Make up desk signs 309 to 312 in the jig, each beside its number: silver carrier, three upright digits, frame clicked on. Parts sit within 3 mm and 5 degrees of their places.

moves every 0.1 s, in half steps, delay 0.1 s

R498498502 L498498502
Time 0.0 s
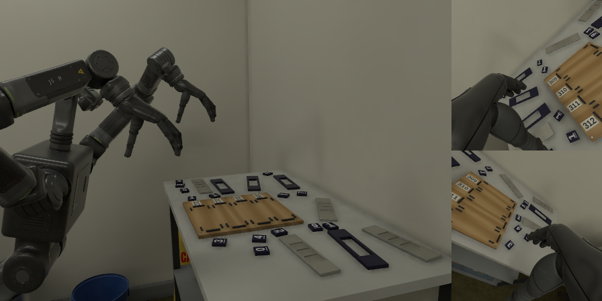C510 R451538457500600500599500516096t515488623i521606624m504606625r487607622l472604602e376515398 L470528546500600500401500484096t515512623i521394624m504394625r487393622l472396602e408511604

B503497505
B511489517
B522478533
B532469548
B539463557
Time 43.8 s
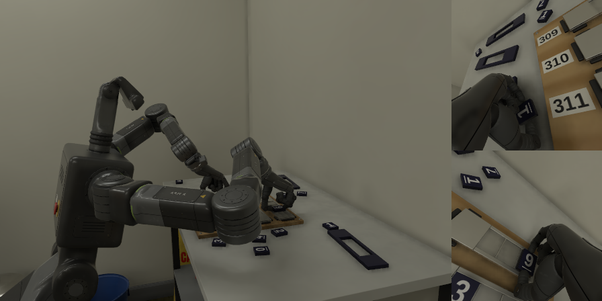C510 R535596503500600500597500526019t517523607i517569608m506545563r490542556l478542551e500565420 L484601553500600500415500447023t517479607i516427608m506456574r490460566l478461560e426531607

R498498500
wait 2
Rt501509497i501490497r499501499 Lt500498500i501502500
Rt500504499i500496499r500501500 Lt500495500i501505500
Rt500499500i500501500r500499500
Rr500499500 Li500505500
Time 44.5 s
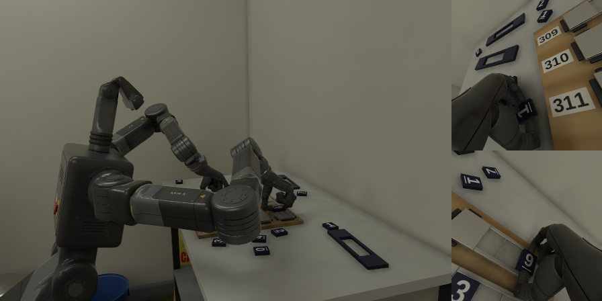C510 R535596503500600500597500526019t517523607i517569608m506545563r490543556l478542551e500565420 L484601553500600500415500447020t517477607i517429608m506456574r490460566l478461560e426531607

Rt499498500i500502500 Lt500498500i500505500
Rt500497500i500502500 Lt500502499i500501499
R498496502t499495500i499505500m500500501r500500501 Lt500498498i501504498m500500498r500500498l501500498
Ri499506500m500499505r500499504l500500503 Lt500492497i501507497m500500497r500500497
Rm500500506l500499503 Lt501490497i502509497m500500497r500500497l501500497
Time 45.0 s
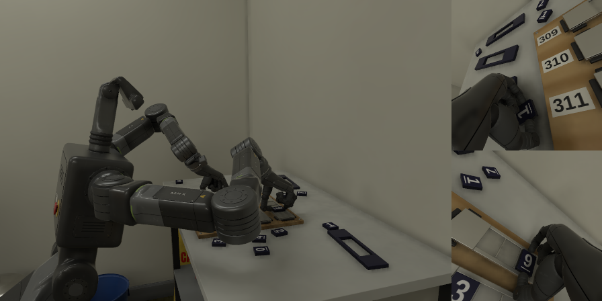C510 R535596503500600500597500526025t516519607i517573607m506545563r490542556l478542551e500565420 L484601553500600500415500447016t517476606i517433607m506456574r490460566l478461559e426531607

Rt500501500i500501500m500500506r500499506l501498506 Lm500500497r500500497
Rm500500506l500499503 Lt501489497i502511496m500500497r500500497l501500498
Ri500499500m500499505r500500504l500500503 Li501512495m500500497r500500497l500500498
Rr500500502l500500502 Lt501489496m500500497r500500497l500500498
R498490500r500500502
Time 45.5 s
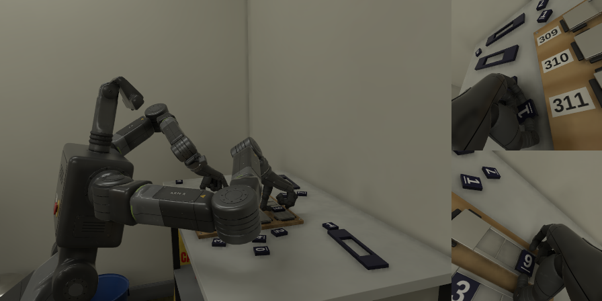C510 R535596503500600500597500526027t516518607i516576608m506544573r490540564l478540557e500565420 L484601553500600500415500447015t517474607i518434608m506456569r490460561l479460555e426531607

R496478500 Lm500500497r500499497l500499498
R492466496500496500500e498484498 L498486502
R487460491500492500500l501499501e493478486 L498468500500502500500m500500497l500499498
R472466474500480500500e480488461 L497448490500510500500
R455478455500468500500 L495436476500522500500m500499498r499499499l500499498
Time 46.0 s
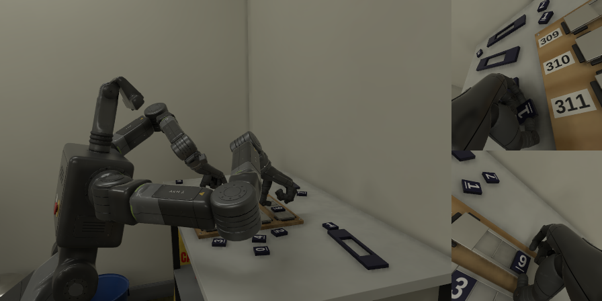C510 R534591502500600500596500528026t516518607i516576608m506543574r490540566l479540559e500562419 L484599553500600500415500447015t518474607i517434608m506456564r490459557l478459552e425529607

R438490438500454500500 L493446449500546500500
R428494427500446500500 L493464423500572500500e496500506
R423498423500442500500 L490484407500590500500r500498499e506514506
R419498421500440502500 L488492399498598500500e516524503
R419498423500440502500 L488500397498600500500e528534496
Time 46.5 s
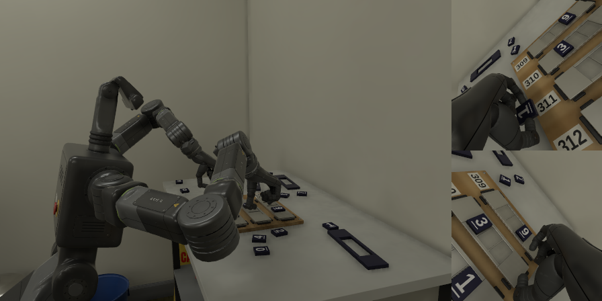C510 R519588487501600500578499563026t516518607i516576608m506543574r490540566l479539560e485563397 L483588538500600501400500491015t518474607i517434608m506455562r490458556l478458551e423527607

R421496423500440502500 L490500397498600500500
R421502421500440500500 L490502395498600500500
R421504421500440500500 L490500395498600500500
R430514432500446502500 L488506399498596500500
R441522444500456502500e424510473 L490510407498590500500
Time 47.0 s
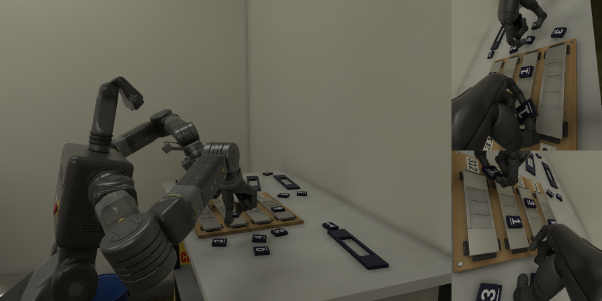C510 R499589467501600500537500593026t516518607i516576608m506543574r490540566l479539560e457564379 L480588512500600501429499570015t518474607i517434608m506455562r490457556l478458550e434537602

R460526461500470502500e447510485 L492512429498570500500
R475520478500482502500 L495510458498542500500
R489512491 L495506484498520498500
R494504500
hold
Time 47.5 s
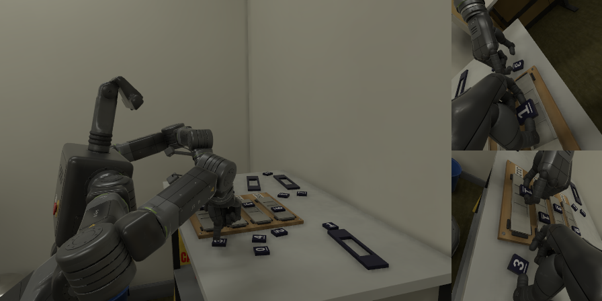C510 R490594458500600500513500599026t516518607i516576608m506543574r490540566l479539560e445565375 L479591496500600500472500596015t518474607i517434608m506455562r490457556l478458550e445549592

L498498500
hold
hold
R498514500t500501499i500498500 L498512502
R498528500498498498500 L498524500502502500500
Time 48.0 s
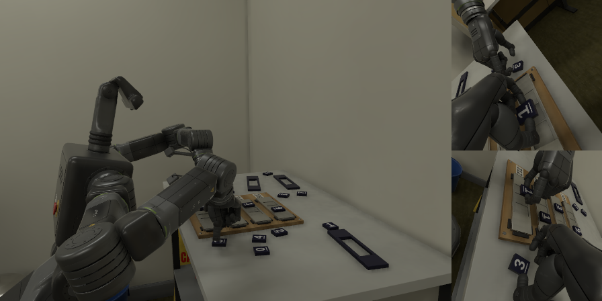C510 R490594458500600500514500599026t516518607i516576608m506543574r490540566l479539560e445565375 L479591496500600500473500596015t518474607i517434608m506455562r490457556l478458550e445549592

R498530500t501505499i501495499m500500499r500500499l500500499 L498526500
R498520500t500501500i500499500m500500501r500500501l500501500 L498518500
R498510500t501504500i501496499m500500499r500500499l500500499 L498510502
Rt500499501i500501501m500500501r500500501l500500501
R498498502t500499500
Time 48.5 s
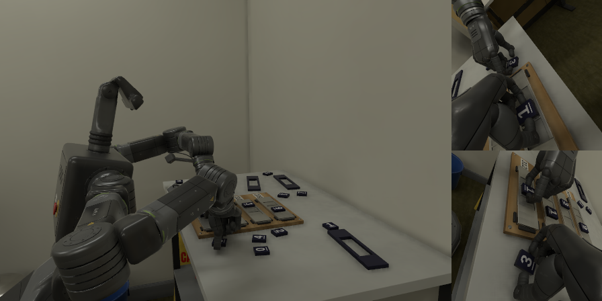C510 R490600458500600499513501599021t516522606i517572607m506543574r490540566l479539559e443565374 L479596496500600500474500596015t518474607i517434608m506455562r490457556l478458550e446552592

R498498502
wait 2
Rt500502500i500497499 Lt500492497i502509496
Rt501505501i501495500 L498496500t500497499i501503499e500492498
Rt501505500i501495500 Lt500501500i500499500
Ri500495500 Lt500502500
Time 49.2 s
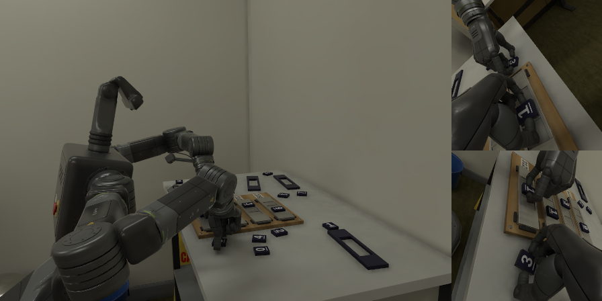C510 R490601458500600499513500599019t517523606i517570607m506543574r490540566l479539560e443565374 L479596496500600500474500596015t518474607i518434608m506455562r490457556l478458550e445551592

Ri500495500 L496488500t500503500i500498500
R498494502t499499499i500498499m500500499r500500499l500500499 L496476502t500503500i500498500
R498482502t500504498i501495497m500500497r500500497l500500498 L495464510500492500500t499505500i499494500m500501502r500501501l500501501
R498466502500502500500t501509497i502492496l501500497 L491462523500482500500t499505500i499493500m500501506r500501502l501503503
R502448506500508500500t501509497m500500497r500500497 L481470551500460500500m500502507r500502506l500501504
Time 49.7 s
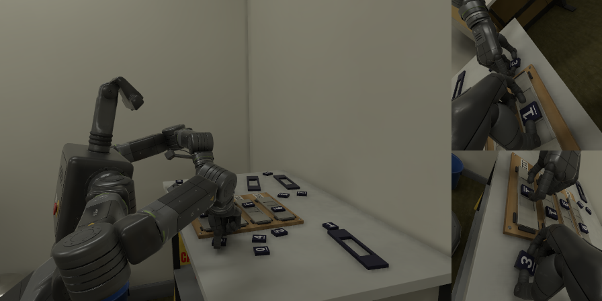C510 R490599458500600500513500599015t517525606i517566607m506543573r490540565l479539559e443565375 L479592497500600500472500596022t517479607i517429608m506455563r490457556l478459551e445549592

R507440516500520500500t501511497i502489496m500500497r500500497l501501497 L471480578500438500500m500501507r500501504l500501503e436442564
R518452535500542500500t500511496m500500497r500500497 L466490604500418500500m500500506r500503504l501500505e415428571
R529470552500564500500i501488495m500500497r500500497l500500498 L461494614500408500500r500502504
R536488562500578500500m500500497r500500497l500500498 L461500614498408500500l501500504
R540494567500584500500 L463498610500410500500l500500502
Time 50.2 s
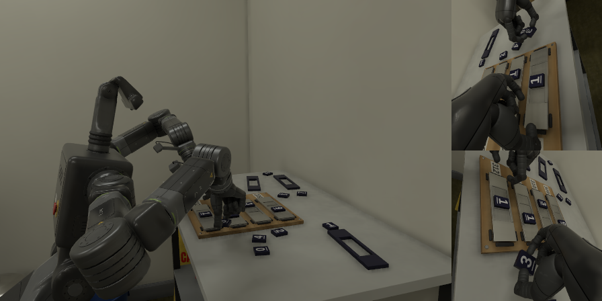C510 R494589464500600499539501592014t517526607i518566608m506543568r490540561l479540555e452564377 L472588517500600501425500567027t517482607i516424608m506457573r490461563l479461557e428535608

R542498571500590500500m500500497r500501497l500501498 L463498610500410502500r500499501
R546498573500594498500e646498599 L463496612500408502500r500499501e430464524
R547496577500598498500e652490628 L461498618502404500500r500499501
R545496579500598498500m500501498r499501499l500501499e639480653 L459498620502402500500
R545498581500602498500e616460663 L458498624502398502500
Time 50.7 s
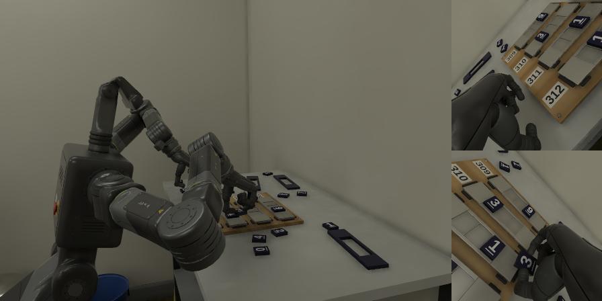C510 R506588482499600500592501538014t517526607i517566608m507543564r491541557l479541552e484563397 L463588545500600499400500493027t517482607i516424608m506457574r490460565l479461559e408526617

R545498579498602498500e584436661 L458498624502400502500
R547498577496600500500m500501500r500502499e551404649 L458498622502400502500
R547498577498600500500e525392648 L456498622502400502500
R547496575498602498500 L458500624502398502500
R547500575498600498500 L458506622502400502500
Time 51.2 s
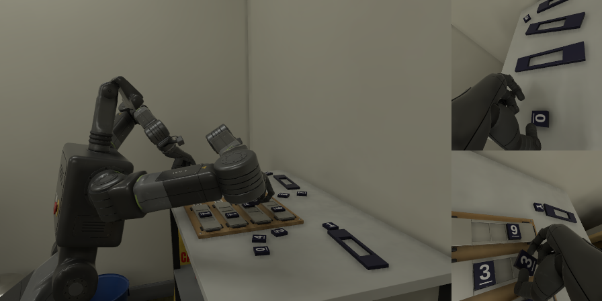C510 R518588502498600500589502454015t517526607i517566608m506545563r490543556l478542551e503545435 L454588576501600499441499419027t517482607i516424608m506457574r490460566l479461559e395524621

R544502571500592498500e486448637 L463512610502408502500
R538506562500582498500e480466625 L466522594502420502500
R527508544502560498500e482482593 L474528567502442502500
R516510525502534498500e488494557 L486526537502468502500
R507506508502516498500 L493516516502486502500
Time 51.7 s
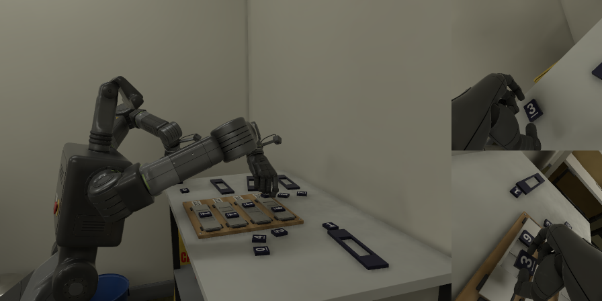C510 R528590519499600499534500406015t517526607i517566608m506545563r490543556l478542551e500533468 L445593602501600499510499400027t517482607i516424608m506457574r490460566l479461559e388530626

hold
L498498498500498500500
hold
L500498498
hold
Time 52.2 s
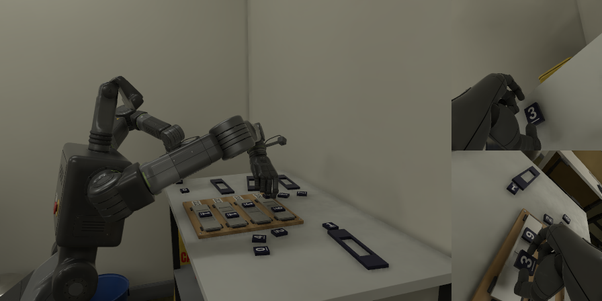C510 R529591520500600500527500404015t517526607i517566608m506545563r490543556l478542551e499533471 L444595604500600500517499401027t517482607i516424608m506457574r490460566l479461559e388531627

hold
R500498494 L500498496
R502498494
hold
hold
R498498498
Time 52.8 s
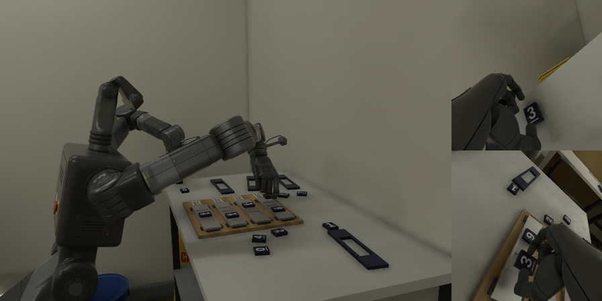C510 R530591520500600500527500404015t517526607i517566608m506545563r490543556l478542551e500533470 L445595604500600500517499401027t517482607i516424608m506457574r490460566l479461559e389531627

hold
R498502498 L500500498
R498514496e498498502 L498514498
R498524494500498500500e496492506 L498528498
R498524496e494490506 L498530498
R500514498e494490508 L500520498502502500500
R498508498e498498506
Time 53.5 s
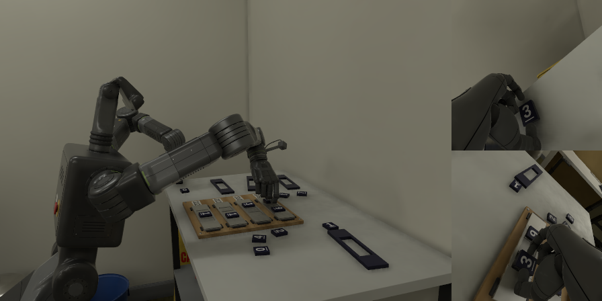C510 R530595519500600500528500404015t517526607i517566608m506545563r490543556l478542551e499532471 L445599604500600500517500401027t517482607i516424608m506457574r490460566l479461559e390533627

hold
L498498498
hold
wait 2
Rt500508497i502492497 Lt500496500i500504500
Rt500502499i501497499 Lt500495500i500505500
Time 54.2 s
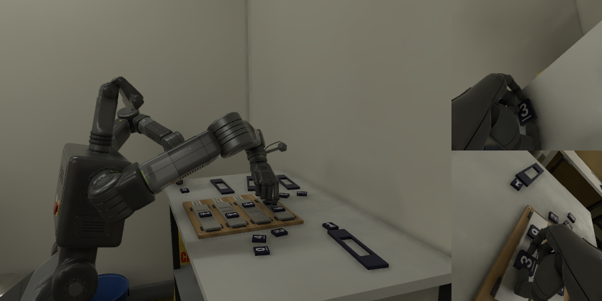C510 R530596519500600500528500404015t517526607i517566608m506545563r490543556l478542551e499531471 L445601604500600500516500401027t517482607i516424608m506457574r490460566l479461559e391534627

Rt500499500i500501500 Li500505500
Rt500498500 Li501505500
Rt499497500i499502500 Lt499502500i500501500
Rt499497500i499503500 Lt500498499i501504498m500500499r500500499l500500499
Rt499494500i499507500m500499502r500499502l500499501 Lt500493497i501507496m500500497r500500497l500500497
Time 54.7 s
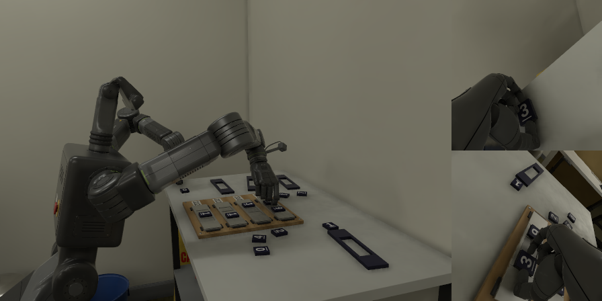C510 R530596519500600500528500404018t517524607i517568608m506545563r490543556l478542551e499531471 L445601604500600500516500401021t516479607i517430608m506457574r490460566l479461559e391534627

R498496498i499507500m500499505r500498504 Lt501490497i501509496l501500497
Rm500500506r500497505l501498505 Lm500500497r500500497
Rm500500506r500499506l500500504 Lt502489497i502511496m500500497r500500497l501499498
Ri500501499m500500505l500499503 Lt501489497m500500497l501499498
Rm500499504r500500504l500500502 Lm500500497r500500497l500500498
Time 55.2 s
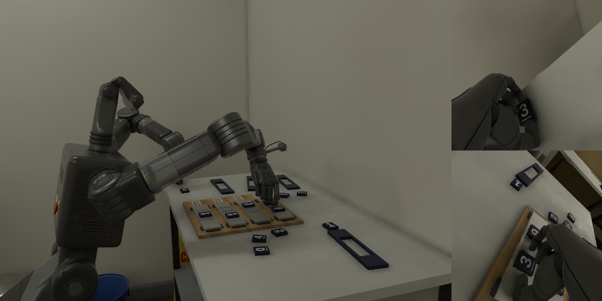C510 R530596519500600500528500404027t516518607i516576608m506544570r490540562l478540555e499531471 L445601604500600500516500401019t517477607i517431607m506457570r490460562l479460556e391534627

R500496498r500500502 Lm500500497l500500498
R500488498m500500502r500500502l501500502 Lm500500497r500499497l500500498
R498476496e492484503 L500494498
R498466492500496500500e484468501 L498480498m500499498l500499498
R499460486500488500500l500500501e485466489 L500462494m500499498r499499499
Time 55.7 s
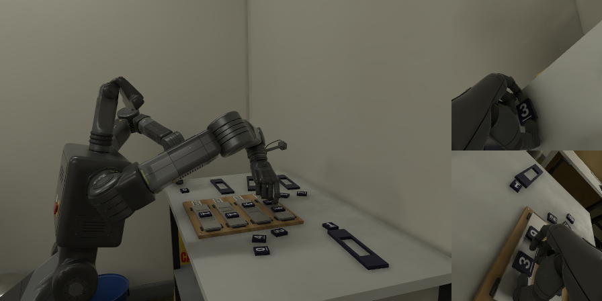C510 R530594519500600500528500404027t516518607i516576607m506544574r490541566l479540558e498530471 L445601604500600500516500401019t517477607i517431607m506456565r490459558l479460553e391534627

R500468474500474502500e492474467 L503444480500506500500e497464484
R501482458498460506500e499482446 L511438459500516500500e506444468
R503492444496448506500e501486426 L525450423500532500500r500499499l500499500e531440458
R502496438496442506500e499490412 L535470392500544500500e559450452
R502498436496438506500e496494406 L540488372500552502500e577460447
